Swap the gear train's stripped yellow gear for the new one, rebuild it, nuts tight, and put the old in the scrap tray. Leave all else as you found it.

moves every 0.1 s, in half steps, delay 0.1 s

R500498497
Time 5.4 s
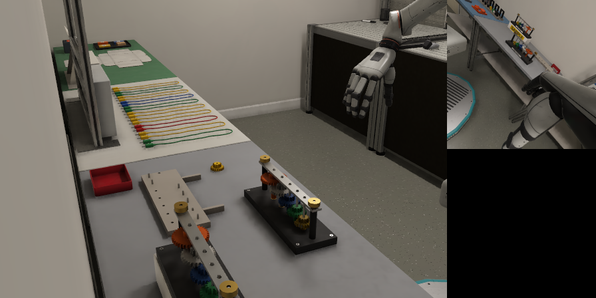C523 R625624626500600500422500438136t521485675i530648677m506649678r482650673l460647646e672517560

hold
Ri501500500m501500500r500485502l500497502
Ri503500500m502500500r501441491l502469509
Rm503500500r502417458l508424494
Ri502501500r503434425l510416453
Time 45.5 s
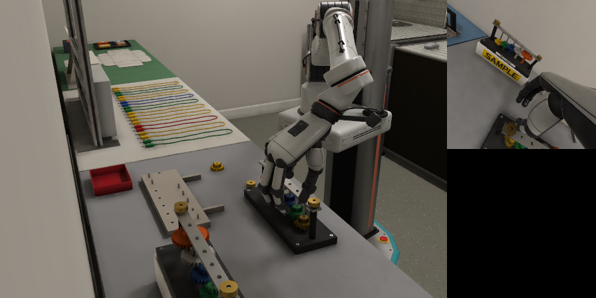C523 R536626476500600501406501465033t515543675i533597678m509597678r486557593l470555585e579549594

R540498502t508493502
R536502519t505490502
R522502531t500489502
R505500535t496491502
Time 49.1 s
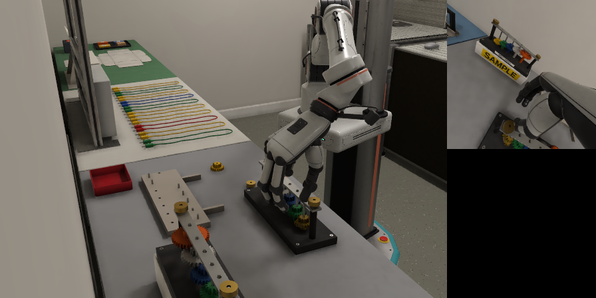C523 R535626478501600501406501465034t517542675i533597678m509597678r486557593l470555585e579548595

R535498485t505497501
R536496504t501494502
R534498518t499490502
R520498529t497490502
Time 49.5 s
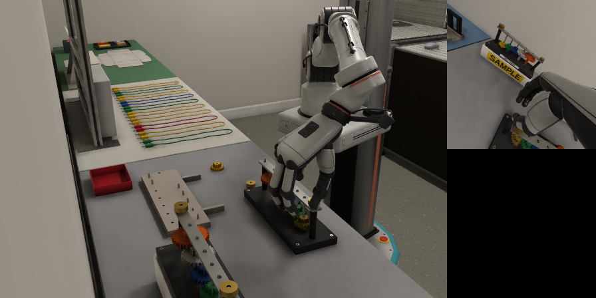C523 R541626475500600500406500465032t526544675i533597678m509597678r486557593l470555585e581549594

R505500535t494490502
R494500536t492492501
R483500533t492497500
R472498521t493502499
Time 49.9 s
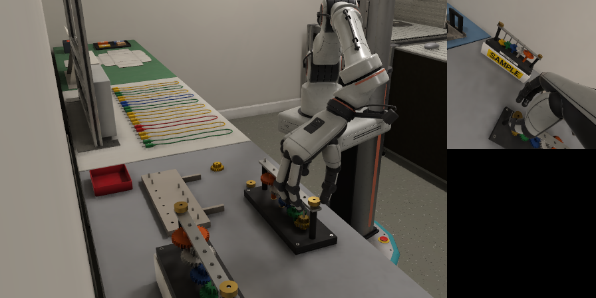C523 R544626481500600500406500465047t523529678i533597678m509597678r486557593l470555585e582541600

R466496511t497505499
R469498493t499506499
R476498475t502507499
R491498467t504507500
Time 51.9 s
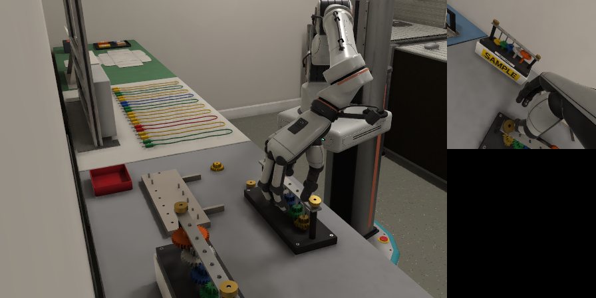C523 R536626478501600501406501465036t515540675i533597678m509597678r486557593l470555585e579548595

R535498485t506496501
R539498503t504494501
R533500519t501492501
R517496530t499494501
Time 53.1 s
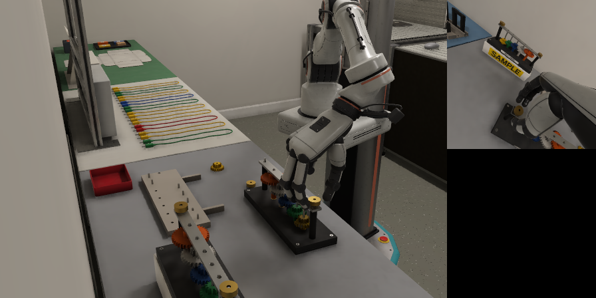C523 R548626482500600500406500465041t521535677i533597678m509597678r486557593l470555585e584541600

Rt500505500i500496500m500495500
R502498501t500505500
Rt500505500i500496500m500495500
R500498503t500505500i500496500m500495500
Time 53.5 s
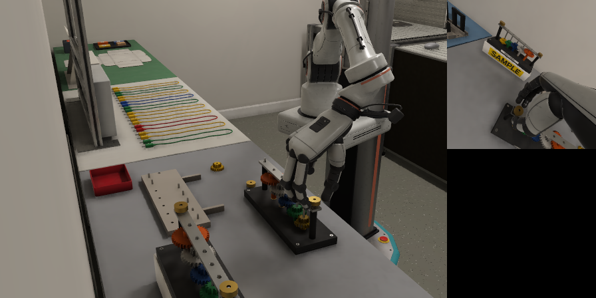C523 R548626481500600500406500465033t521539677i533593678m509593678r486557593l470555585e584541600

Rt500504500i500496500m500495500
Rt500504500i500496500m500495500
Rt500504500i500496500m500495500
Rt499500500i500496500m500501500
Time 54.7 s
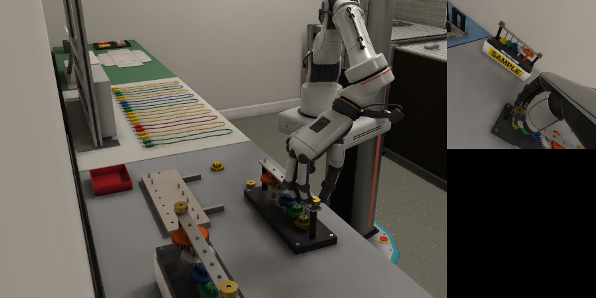C523 R548626481500600500406500465019t521546676i533585678m509587678r486557589l470556580e584541600

Rm500494498r500501496l500501497
Rr500501496l500501497
Rt500510498r500501496l500501497
Rr499501496l500501497
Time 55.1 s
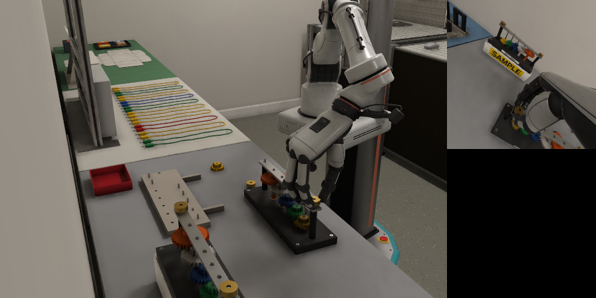C523 R548626481500600500407500464018t521546676i533584678m509587678r486558583l470558576e584541600

hold
R500498503500502500500i500496499r499502498l500501498
hold
R500498503500498500500
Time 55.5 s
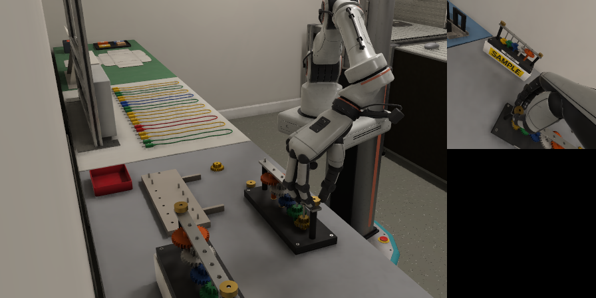C523 R548626481500600500406500465018t521546677i534584678m509587678r486559580l469559573e584541600

hold
R500496503499502502500
R500490503
R500484503
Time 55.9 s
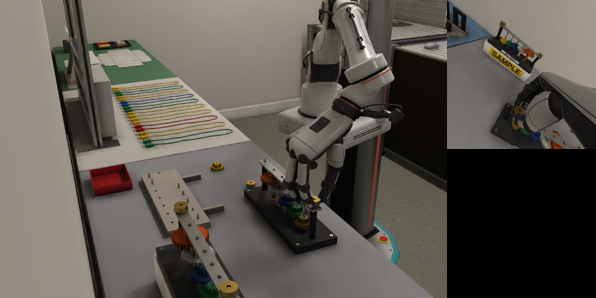C523 R548626481500600500406500465018t521546677i534584678m509587678r485560580l469559572e584541600

R500478503
R500478503
R500484503
R500492503
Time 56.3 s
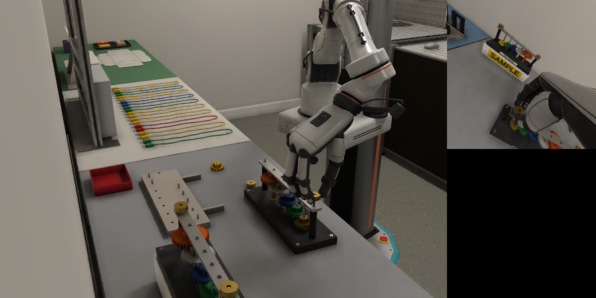C523 R548623481500600500406500465018t521546677i534584678m509587678r486560580l469559572e584540600

hold
hold
R499488494498498499500
R498478483498492499500
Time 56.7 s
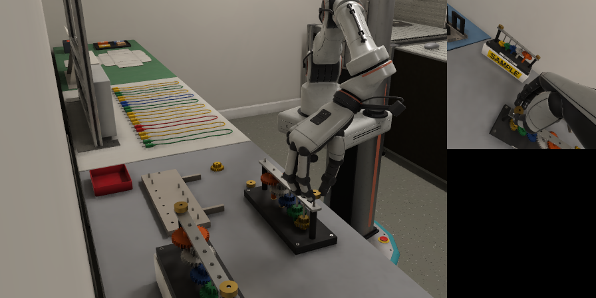C523 R548621481500600500406500465018t521546677i534584678m509587678r486560580l469559572e584541600

R494480457500474500500
R490494433500456500500
R489522429500454500500m499493497r500501499
R490548440498460499500t501512497
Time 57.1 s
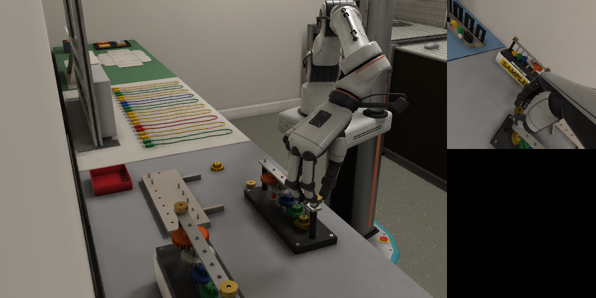C523 R546621468500600502419501441018t521546677i534584678m509587678r486560580l469559572e581549594

R495574462496474499500t501514496i498495498m499492496
R498586480494488501500i498494498m500492496
R501588493496494499500
R500580497
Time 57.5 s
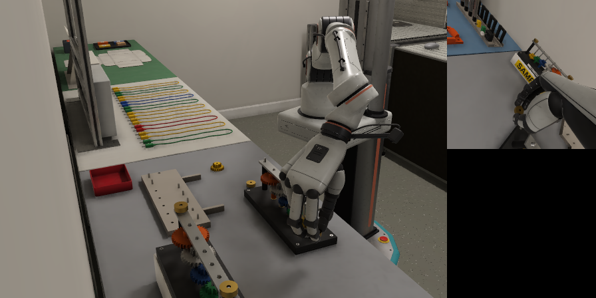C523 R545639462500600502428501431017t521547677i533584678m509586677r486561579l469559572e579557590

R499568502
R500554503t501510497i499496499m500494498
R500536503t500504499i500499499m500498499
R500522503t500499500i500501500m500501500
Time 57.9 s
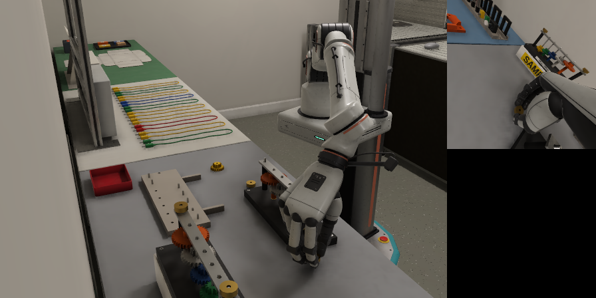C523 R545652462500600501428501431018t521546677i534585678m509587677r486561579l469559572e578561588

R500508503t500499500i500501500m500501500
Rt500498500i500502500m500502500
Rt500498500i500502500m500502500
Rt500494500i500506500m500506500r500499502l500499502
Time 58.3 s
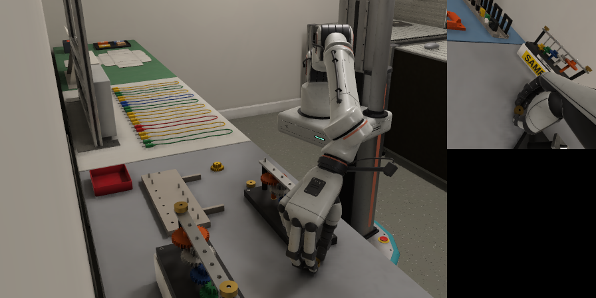C523 R545653462500600500428501431023t521544677i534587678m509589678r486561579l469559572e578561588

Rt500490500i500508500m500508500r500496504
Rt501490500m500505500r500498508l501498507
Rt501493500r500499506l501499504
Rr500500504l502497505
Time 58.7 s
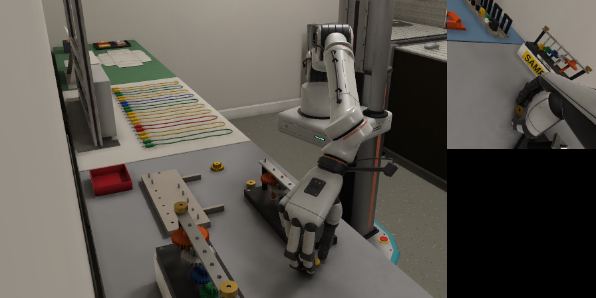C523 R545653462500600500428501431039t521535676i534595678m509596678r486558586l469557577e578561588

Ri500501500r500500503l501498504
R500492503t500503500m500499500r500500506l501499505
R500476503t500510499i499497500m500496499r500500502l500501501
R500454503t501516497i499494499m500494498r500501496l501501497
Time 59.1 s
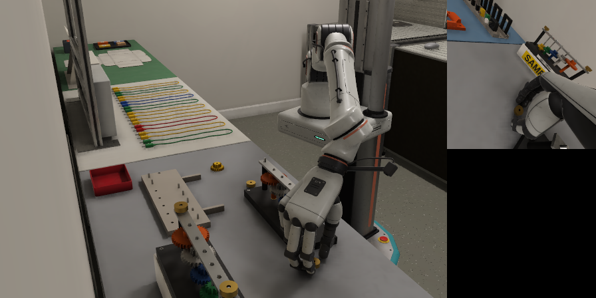C523 R545652462500600500428501431036t522537676i533595678m509594677r486557592l470555583e578561588

R500432503t500499500i500501500m500502500r500500502l500500502
R501420506r500500503l500500503
R498408512500502500500t499492502
R496404520500504500500m500501501r500500501
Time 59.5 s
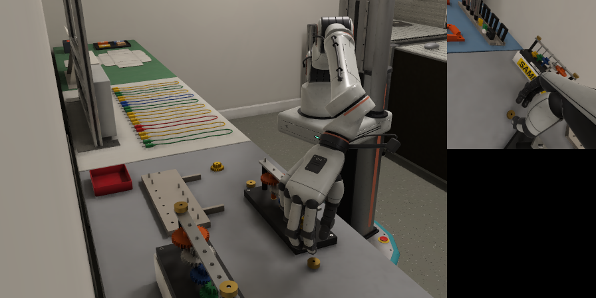C523 R545635463500600500428500431037t522537676i533595678m509596677r486558593l469556584e579554591

R495404532500506500500
R492424551500510500500t500501500
R489456576502518501500
R485482597503522500500
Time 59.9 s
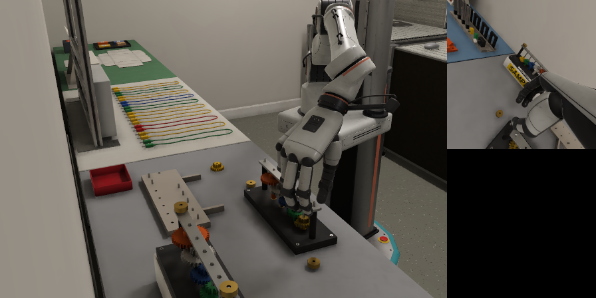C523 R543619473500600499422499438038t521537677i533596678m509596678r486557593l469556584e580540601

R482496604503524500500
R481498606503524500500m500499500
R483500603503524500500
R483502603503524500500
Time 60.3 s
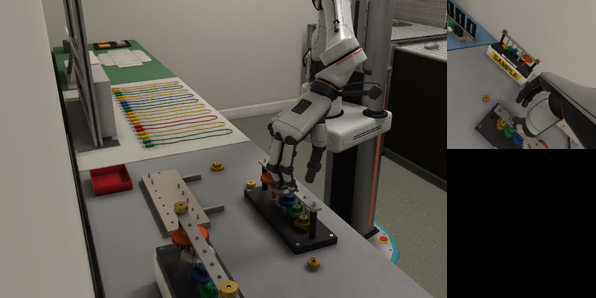C523 R540619493500600498413499451037t521537677i533596678m509596678r486557593l469556584e580529612

R485506597504524501500
R488512581504520501500
R493524546
R496528520
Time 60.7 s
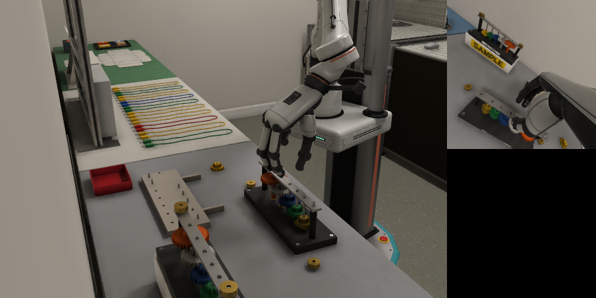C523 R536621511500600498406499465037t521537677i533596678m509595678r486557593l469556584e581520625

R498518506
R500504503
hold
hold
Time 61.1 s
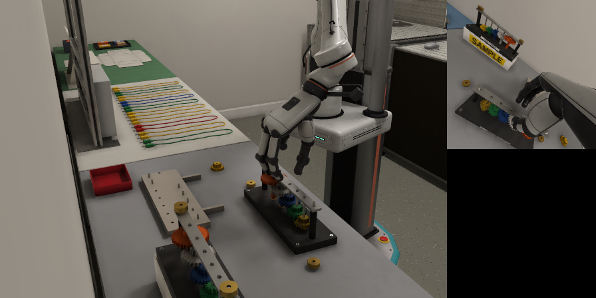C523 R536624512500600500406500465037t521537677i533596678m509595678r486557593l469556584e581521624

R499508502
R499518502t500501500i500499501m500499500
R499524502t500503499i500500501m500498499
R499520502500502500500t500507499i500498500m500496499r500500497l501500498
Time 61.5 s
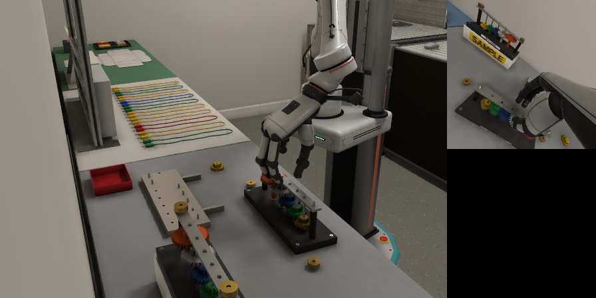C523 R536628512500600500406500465035t522539676i533595678m509594678r486557593l469556584e581522622

R499518504t500504500i500495499m500495500r500500501l501500500
R500514503i500494500
R500508503t500502501i500495500m500496501r500500502
Ri500495500m500495500
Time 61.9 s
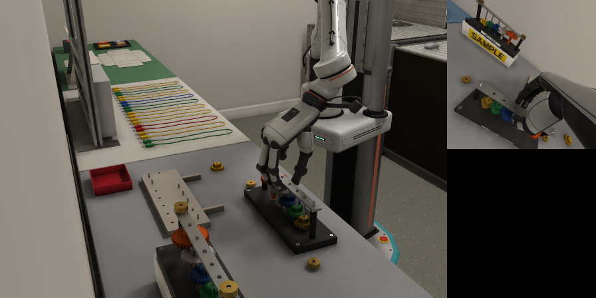C523 R536631512500600500406500466026t522543676i533590678m509590678r486557594l470556584e581523621

Rt500504500i500495500m500495500
Rt500501500i500495500m500499500
Rt500504499i500499499m500498499
Rt500510497i499497498m500495497r500500497l500500498
Rt501515496i499494498m499493497r500500496l500500496
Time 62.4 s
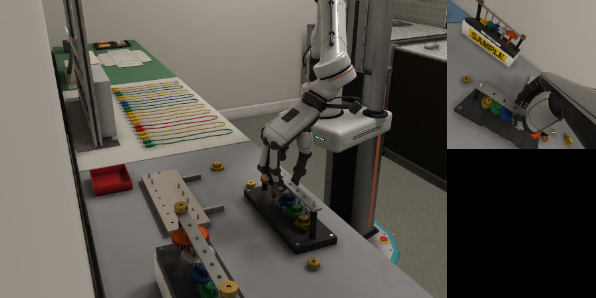C523 R536631512500600500406500466021t522544677i534586678m509587678r486557594l470556584e581523621

Rt501515496i499493498m499492497r500500496l501501496
R500494503r500500496l501501496
R500488503r500500496l501501497
R500482503r500501496l500501497
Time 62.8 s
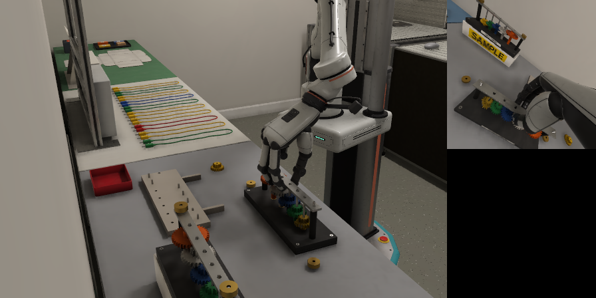C523 R536631512500600500406500465019t522546677i534586678m509586678r486557588l470557579e581522621

R500478503r499501496l500501497
R500478503
R500474503r500501496l500501497
R497468503
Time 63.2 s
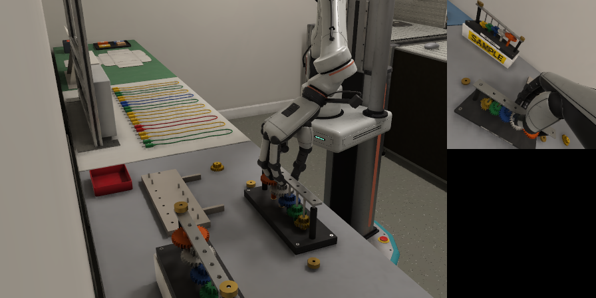C523 R536627512500600500406500466019t522546677i534586678m509586678r486558584l470558575e581521623

R487462510r500501497l500501497
R471460520r499502498
R445472535
R425488547
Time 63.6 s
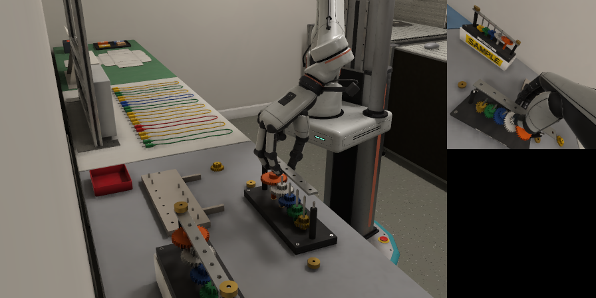C523 R531619514500600500406500465019t522546677i534586678m509586678r486560580l469559572e580519628

R413502556
R412506554
R417522554500500500500
R423536550
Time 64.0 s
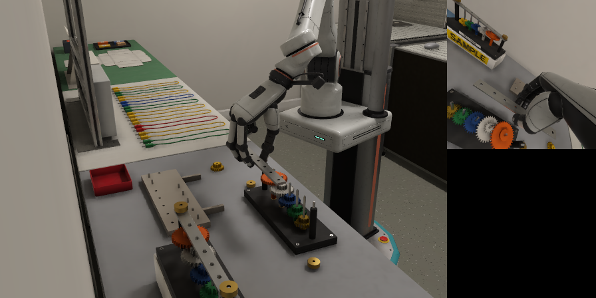C523 R512620526500600500406500465019t522546677i534586678m509586678r486560580l469559572e574517633

R425546547
R425550547
R426552546
R429554545
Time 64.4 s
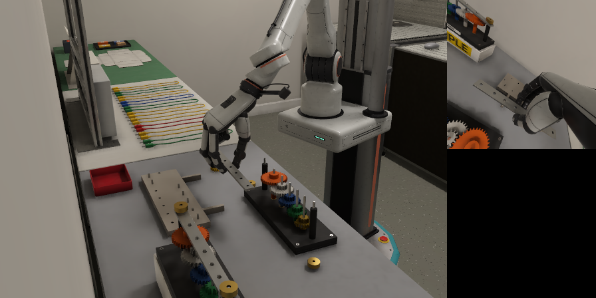C523 R495631536501600501406501465019t522546677i534586678m509586678r486560580l469559572e568519632

R448560535
R470566524
R488556511
R497542503499500502500t501511497i499495499m500495498
